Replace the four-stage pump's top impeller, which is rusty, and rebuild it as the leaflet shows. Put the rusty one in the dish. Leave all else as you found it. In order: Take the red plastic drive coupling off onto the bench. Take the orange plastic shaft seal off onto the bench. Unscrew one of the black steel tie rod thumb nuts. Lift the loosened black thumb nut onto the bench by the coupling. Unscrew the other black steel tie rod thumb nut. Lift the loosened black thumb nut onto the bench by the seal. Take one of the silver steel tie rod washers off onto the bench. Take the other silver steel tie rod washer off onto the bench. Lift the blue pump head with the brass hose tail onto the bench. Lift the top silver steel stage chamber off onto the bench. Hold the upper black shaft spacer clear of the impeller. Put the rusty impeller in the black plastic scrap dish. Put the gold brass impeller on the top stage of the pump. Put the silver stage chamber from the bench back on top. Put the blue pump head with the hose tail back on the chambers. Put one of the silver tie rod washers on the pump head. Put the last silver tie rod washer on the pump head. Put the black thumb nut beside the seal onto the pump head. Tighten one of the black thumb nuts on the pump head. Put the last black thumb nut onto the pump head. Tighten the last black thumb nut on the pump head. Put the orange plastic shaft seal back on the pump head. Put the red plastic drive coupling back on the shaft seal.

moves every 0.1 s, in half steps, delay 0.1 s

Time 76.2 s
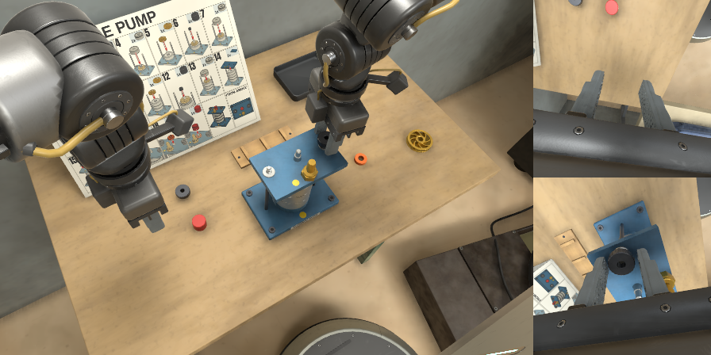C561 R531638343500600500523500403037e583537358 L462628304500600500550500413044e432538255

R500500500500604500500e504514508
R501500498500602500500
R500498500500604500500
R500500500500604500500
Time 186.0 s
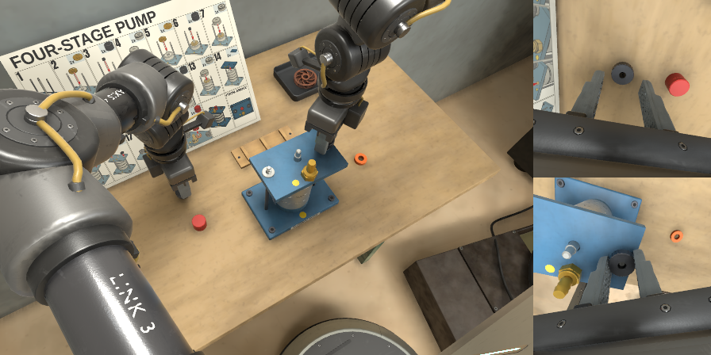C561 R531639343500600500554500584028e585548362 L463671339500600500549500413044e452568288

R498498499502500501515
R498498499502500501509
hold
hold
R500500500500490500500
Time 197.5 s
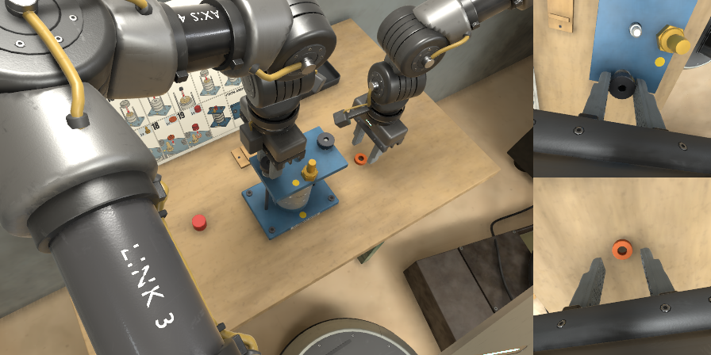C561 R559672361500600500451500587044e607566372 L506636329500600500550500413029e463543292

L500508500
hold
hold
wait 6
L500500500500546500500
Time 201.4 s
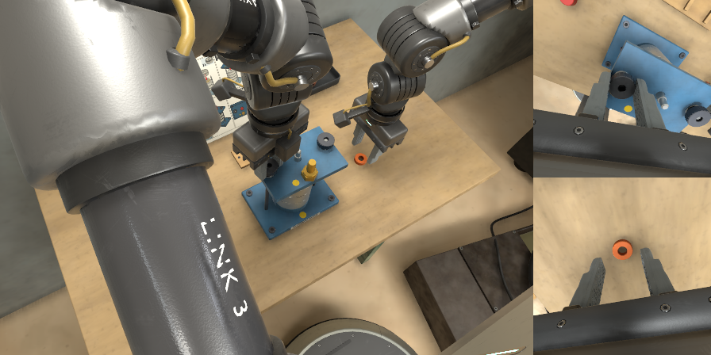C561 R559672361500600500451500587044e607566372 L506638329500600500574500568029e476527292

L500500500500492500500
L499500497500454500500
L499500497500412500500
L498500499500390500500
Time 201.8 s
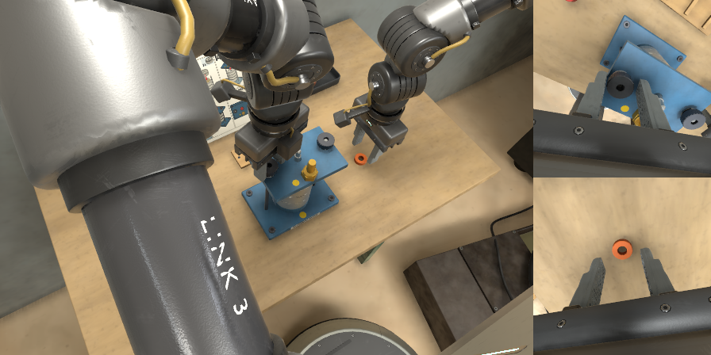C561 R560672361500600500451500587044e607566372 L506638329500600500556500583037e474528292

L497500501500388500500
L500500500500388500500e483518500
L500500500500388500500
L501500498502390501500
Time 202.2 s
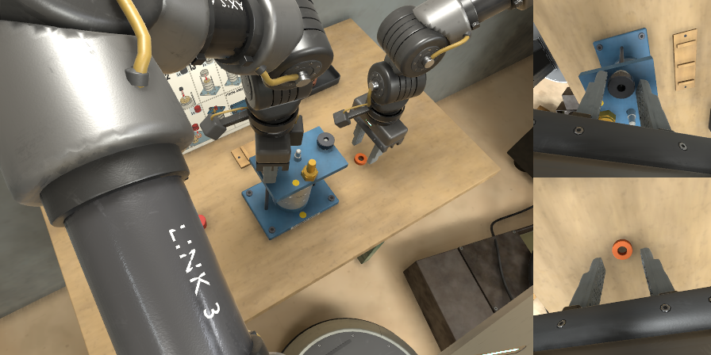C561 R559672361500600500451500587044e607566372 L506638329500600500487500599037e471532292

L500500500502390501500
L500500500500388500500e490516500
L500500500500386500500
L501500498500388500500
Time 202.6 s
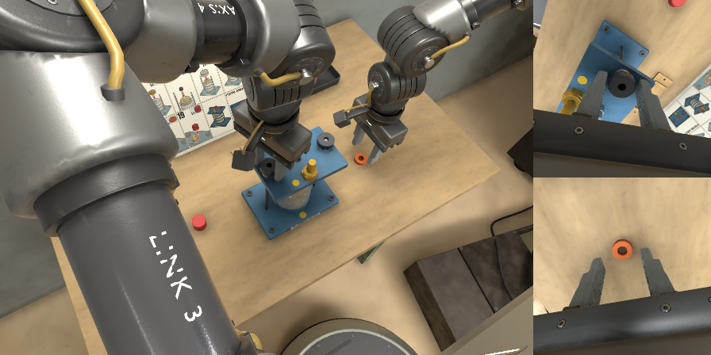C561 R559672361500600500451500587044e607566372 L506638329500600500418500557037e468536292

L500500500500388500500
L500500500500390500500
L500500500500390500500e492516502
L500500500500388500500
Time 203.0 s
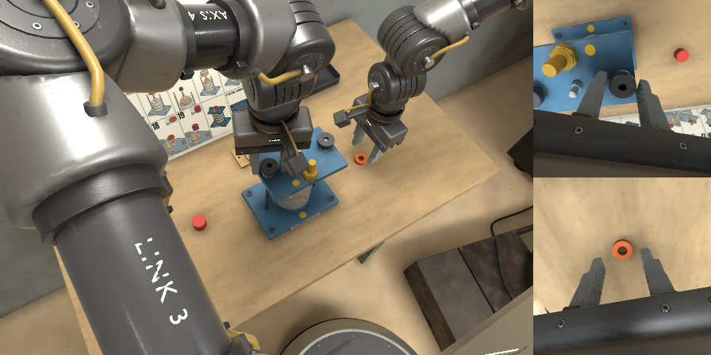C561 R559672361500600500451500587044e607566372 L506638329500600500402500478037e465541293

L500500500500388500500
L499500497500388500500
L498500499500388500500e497510501
L500500500500388500500e504494501
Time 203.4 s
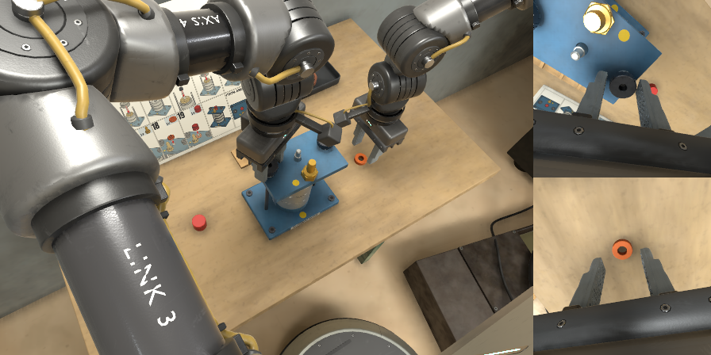C561 R559672361500600500451500587044e607566372 L506638329500600500450500413037e463545293

L503500499500388500500
L501498498500388500500e502502501
L498500499500388500500e504492501
L500500500500386500500
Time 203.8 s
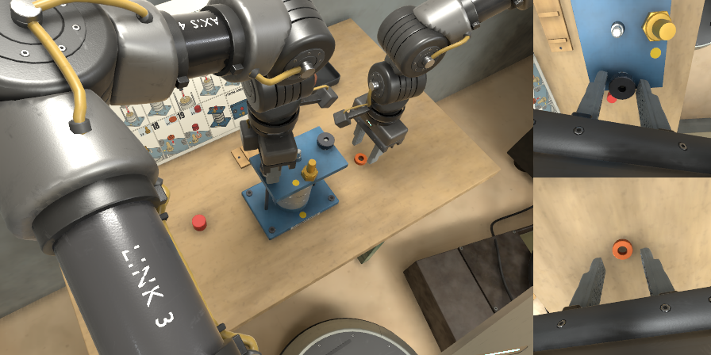C561 R560672361500600500451500587044e607566372 L506638329500600500530500405037e463545293

L500500500500388500500e497508501
L500500500500388500500e503494499
L500500500500396500500
L501498498500434500500
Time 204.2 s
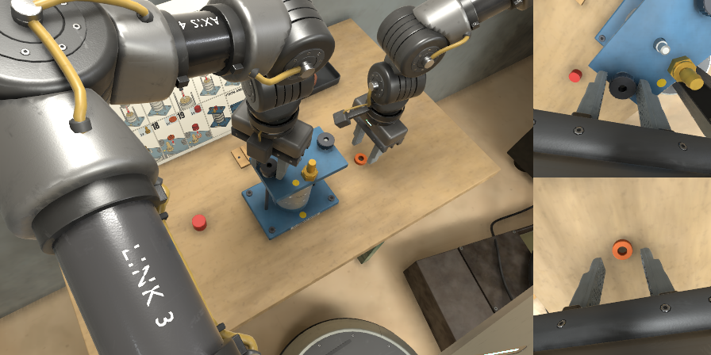C561 R559672361500600500451500587044e607566372 L506638329500600500591500458037e463545293

L498500499500476500500
L500500500
hold
hold
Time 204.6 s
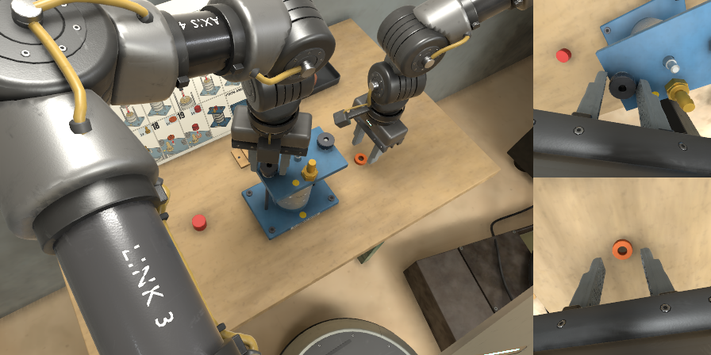C561 R559672361500600500451500587044e607566372 L506638329499600500599501487037e463546293

hold
L500500500500500500481
hold
hold
hold
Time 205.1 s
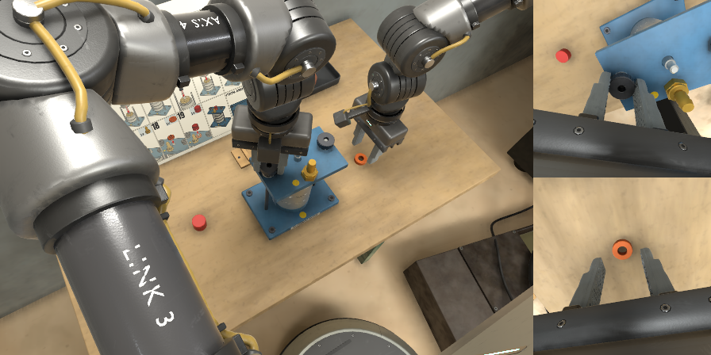C561 R559672361500600500451500587044e607566372 L506638329500600500599501487028e463546293

L501500498500524500500
L501500498500568500500e506484499
L501500498500602500500
L498500499500610500500
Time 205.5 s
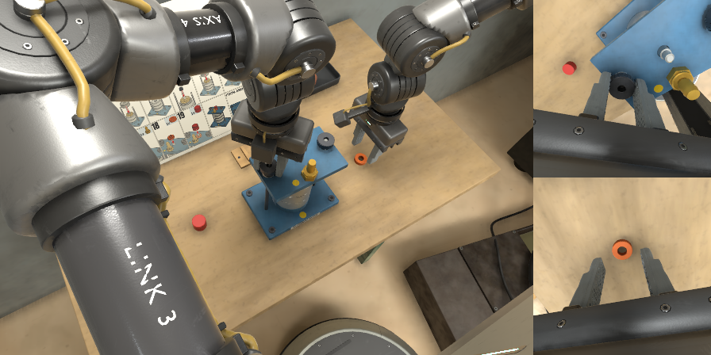C561 R559672361500600500451500587044e607566372 L506638329500600500589500455028e464544293

L498500499500610500500e508480498
L498500499499612502500
L498500499499614502500
L497500501499612502500e514476500
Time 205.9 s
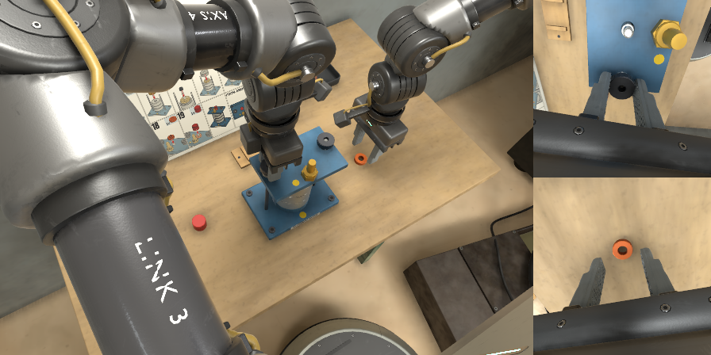C561 R559672361500600500451500587044e607566372 L506638329500600500527500404028e465540293

L497500501500610500500
L497500501500612500500
L499500502499612502500e519476501
L499500502499612502500
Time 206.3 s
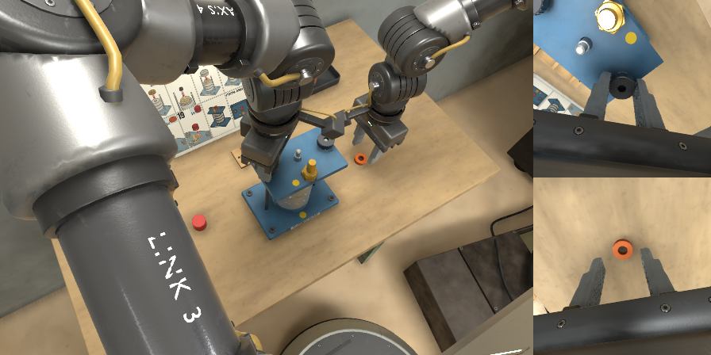C561 R560672361500600500451500587044e607566372 L506638329500600500447500415028e468536292

L499500502500612500500
L499500502500610500500e520478499
L499500502500610500500
L501500503500610500500e509492501
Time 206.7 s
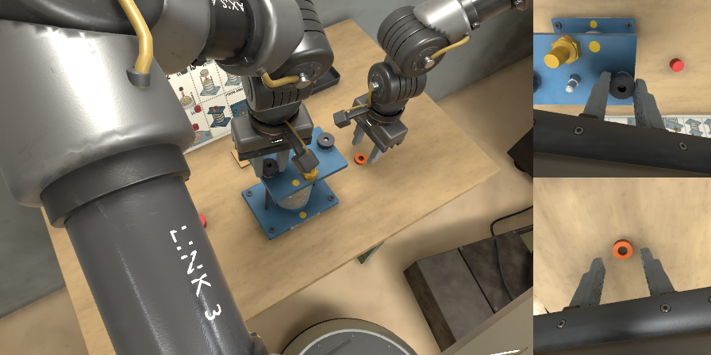C561 R559672360500600500451500587044e607566372 L506638329500600500402500481028e471531292

L501500503500612500500
L501500503500614500500e502498501
L501500503500612500500e497504501
L501500503500612500500
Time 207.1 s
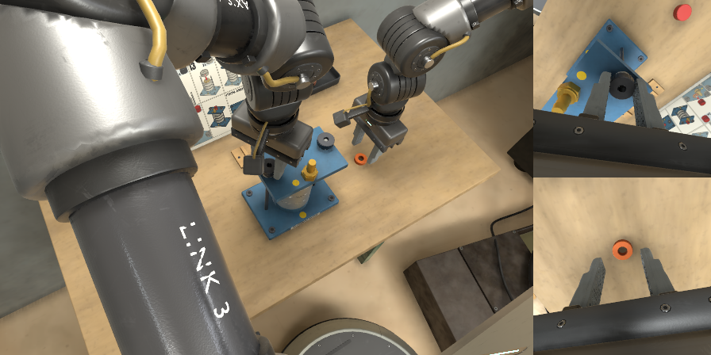C561 R559672361500600500451500587044e607566372 L506638329500600499420500560028e473530292

L501500503500612500500e496504499
L502500501500612500500
L502500501500614500500e497502501
L502500501500614500500
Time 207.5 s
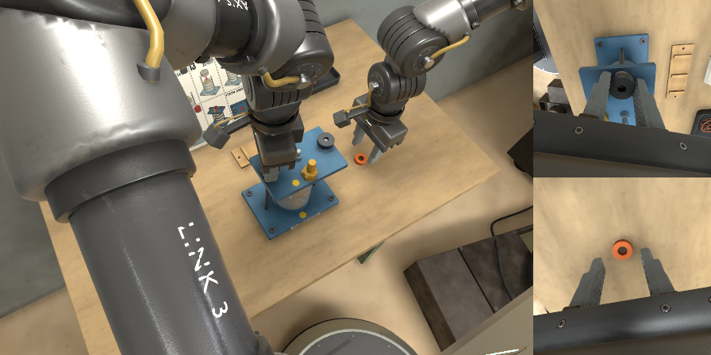C561 R559672361500600500451500587044e607566372 L506638329499600500490500600028e473530292

L502500501498612499500
L503500499498612499500
L503500499500586500500
L503500499500544500500
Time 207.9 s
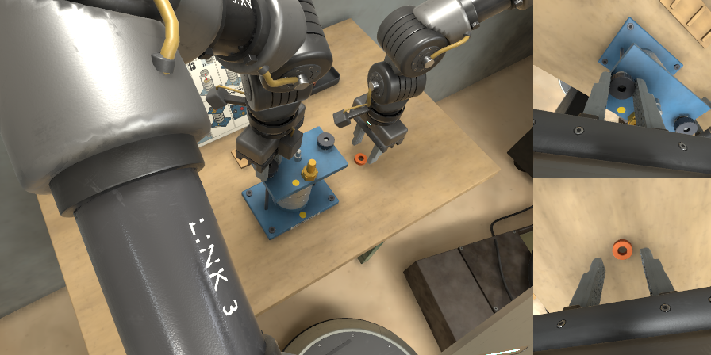C561 R559672361500600500451500587044e607566372 L506638329500600500566500575028e474528292

hold
hold
L501500498500500500515
L501500498500498500509
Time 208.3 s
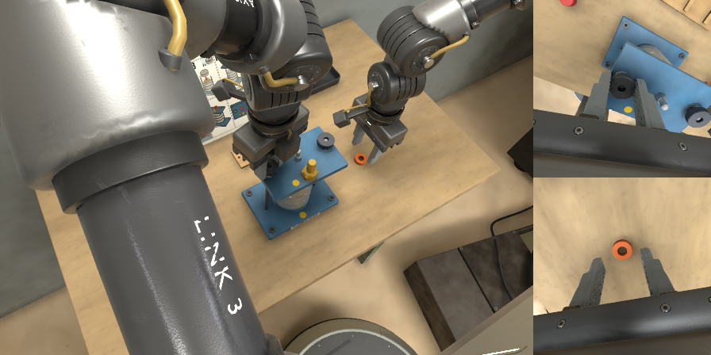C561 R559672361500600500451500587044e607566372 L506638329500600500574500568028e475527292

hold
hold
L500500500500492500500
L500500500500454500500
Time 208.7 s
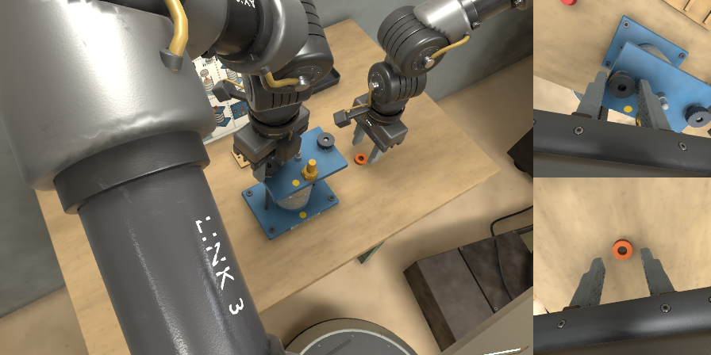C561 R559672361500600500451500587044e607566372 L506638329500600500573500569037e475527292

L500498500500412500500
L500500500500392500500
L500500500500388500500
L500500500500388500500
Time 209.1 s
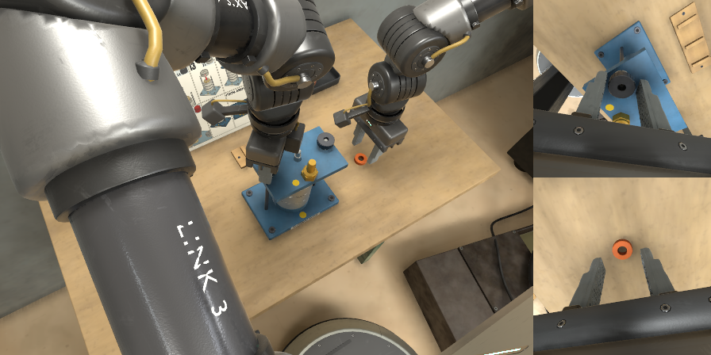C561 R559672361500600500451500587044e607566372 L506638329499600500518500598037e473530292

L500500500500388500500e486518500
L500500500500388500500
L500500500500386500500
L500500500502388501500
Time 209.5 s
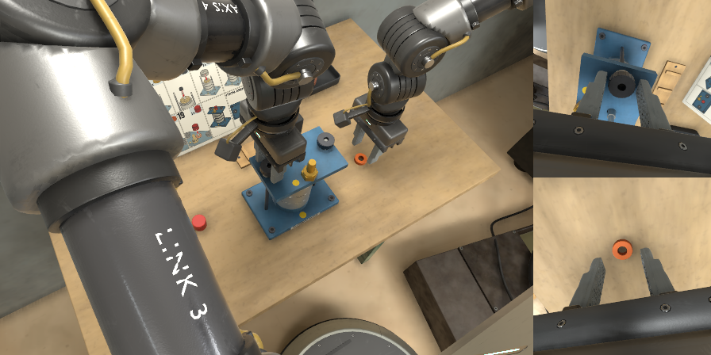C561 R559672361500600500451500587044e607566372 L506638329500600500432500573037e468536293

L500500500502388501500e490516500
L501500498500388500500
L501500498500388500500
L500500500500388500500
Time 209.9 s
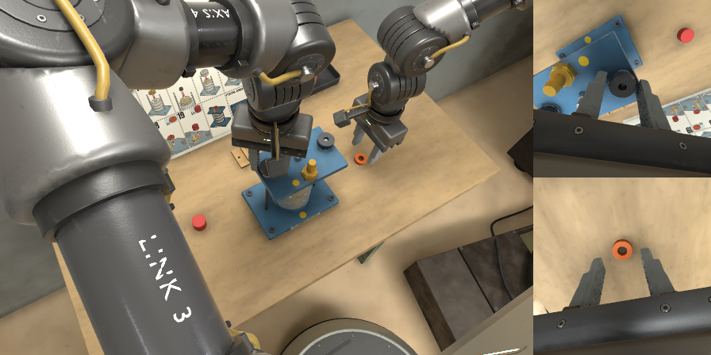C561 R559672361500600500451500587044e607566372 L506638329500600500400500509037e466539293

L500500500500388500500e490518500
L500500500500390500500
L500500500502388501500
L499500497502388501500
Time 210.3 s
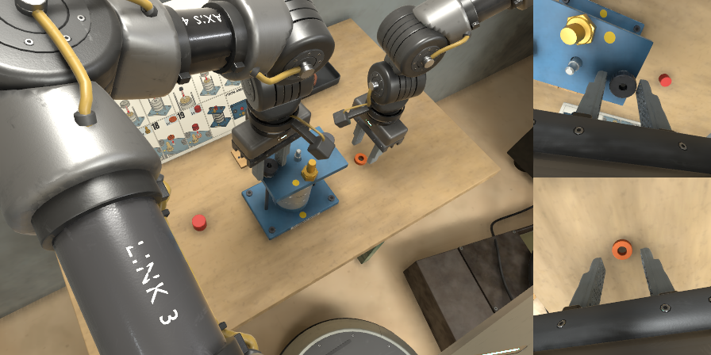C561 R559672361500600500451500587044e607566372 L506638329500600500434500425037e463545293

L501500498500390500500e504496501
L500500500500388500500
L500500500500388500500e497506501
L500500500500388500500e500496500
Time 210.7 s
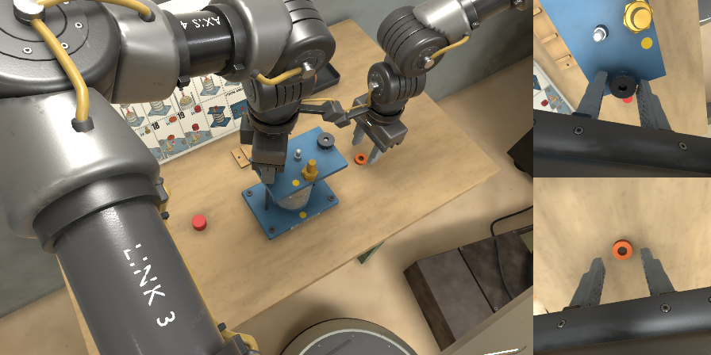C561 R560672361500600500451500587044e607566372 L506638329499600500510500401037e463546293

L500500500500388500500e504492501
L501500498500388500500e500500500
L501500498500388500500e503494499
L500500500500388500500
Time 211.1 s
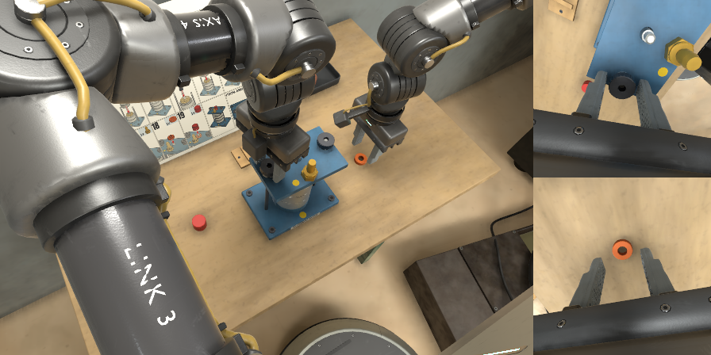C561 R559672361500600500451500587044e607566372 L506638329500600500574500433037e463545293

L500498500500396500500
L500498500501434498500
L500500500500476500500
hold
